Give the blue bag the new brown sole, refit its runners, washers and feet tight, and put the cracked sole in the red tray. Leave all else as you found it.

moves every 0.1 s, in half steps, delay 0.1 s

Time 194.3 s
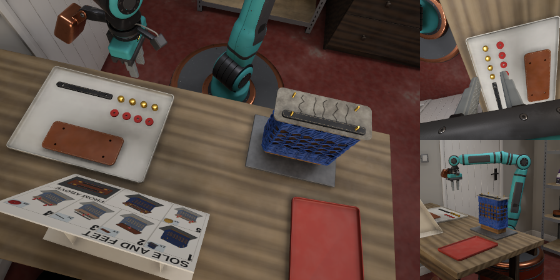C566 R465650365499600501475500403034

R629470456
R629474456
R629476456
R631478457
R631482455
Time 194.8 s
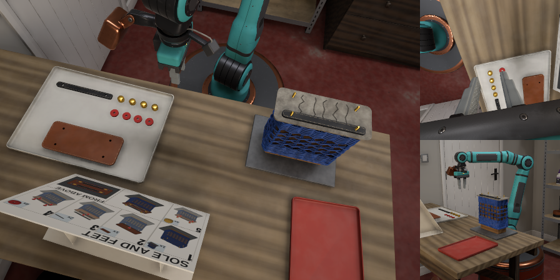C566 R492643356499600500476500403034

R631484455
R631486455
R631486455
R631488455
R631490455
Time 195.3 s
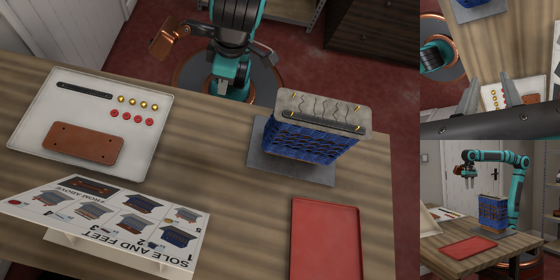C566 R520640347499600500476500403034

R631492455
R633494455
R633496455
R633498455
R633498455499498498500
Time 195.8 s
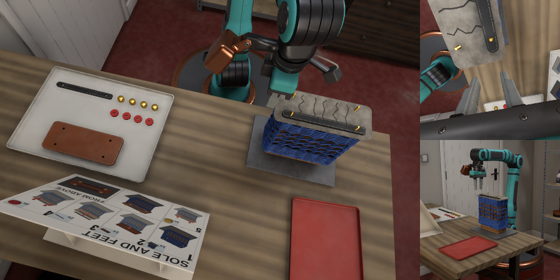C566 R547638337499600500476500403034

R631498455
R629498456
R622502457
R604506464
R579512474
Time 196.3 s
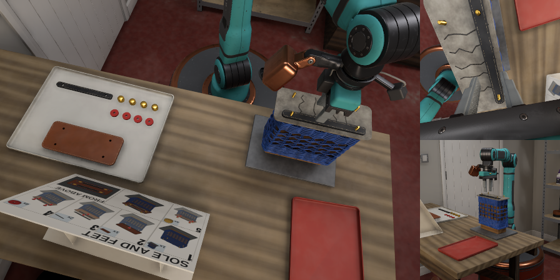C566 R572637329499600500476499403034

R547510485500500498500
hold
hold
hold
hold
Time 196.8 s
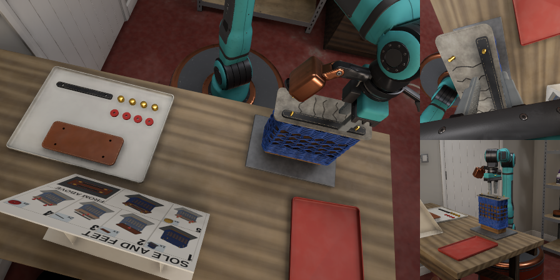C566 R585639324500600500477500403034

R500512502
R500524502
R500532502
R500528502
R500518502
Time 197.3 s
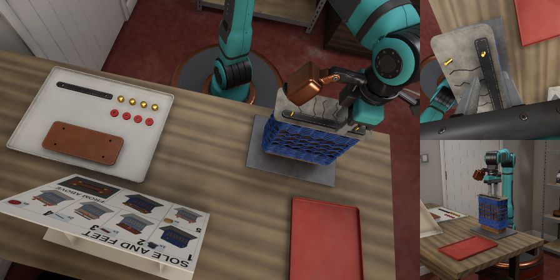C566 R585643324500600500477500403034

hold
hold
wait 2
R498498501500500500466
hold
hold
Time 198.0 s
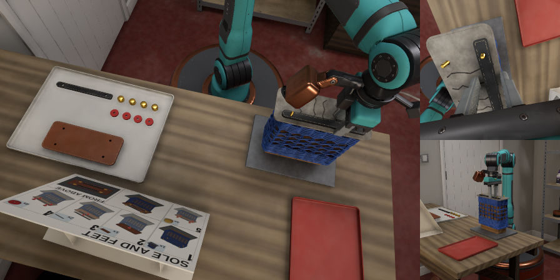C566 R585645324500600500477500403034

hold
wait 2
R500488502
R500476502
R500466502
R495460503
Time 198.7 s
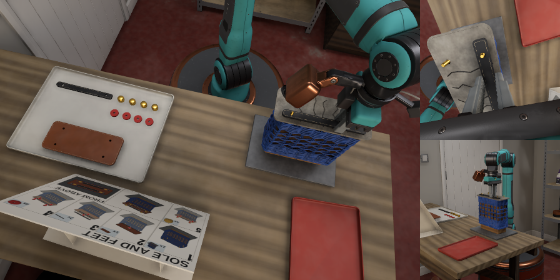C566 R585645324500600500477500403019

R475452508
R449448516
R413460526
R388476534
R373490538
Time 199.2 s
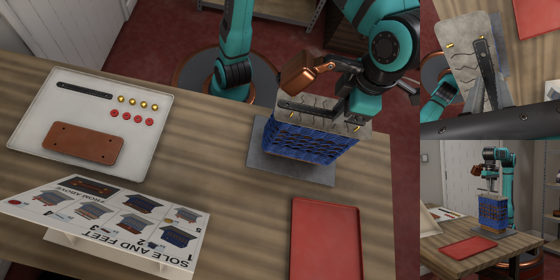C566 R578635326500600500477500403019

R367498539
R365500538
R365502538
R365502538
R367504539
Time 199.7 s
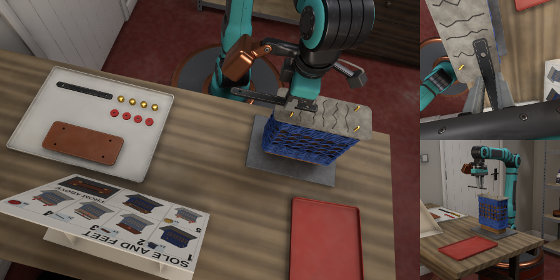C566 R550634333501600500477500403019

R367506539
R365508538
R365508538
R365510538
R367514539
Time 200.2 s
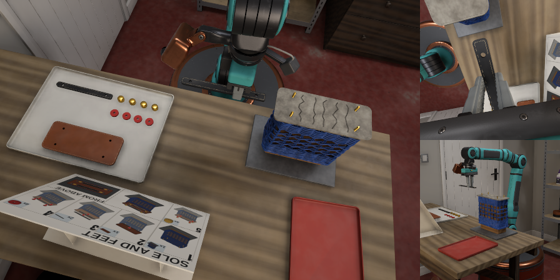C566 R522636340501600500477500403019

R367516539
R367516539501502502500
R367518539
R367522539
R367526539
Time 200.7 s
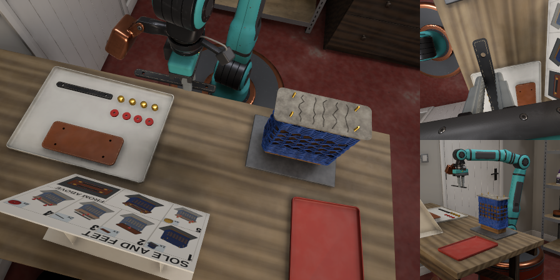C566 R493639348501600500476500403019

R367528539
R367532537
R369534537
R371538538
R373544538
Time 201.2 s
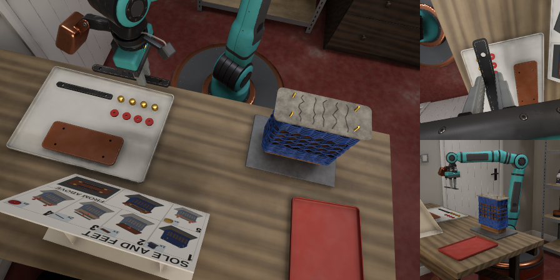C566 R465645355501600500476500403019

R375550537
R378556535
R380562534500502502500
R384570533
R391580530
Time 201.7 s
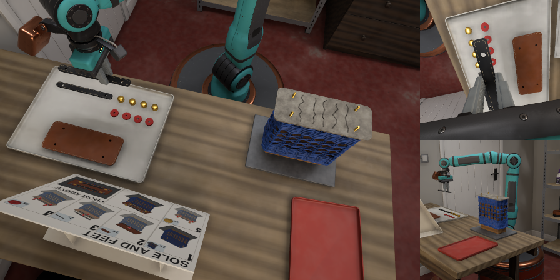C566 R439656362501600500476500403019

R400590528
R409598526
R422608524
R435616519
R451622514
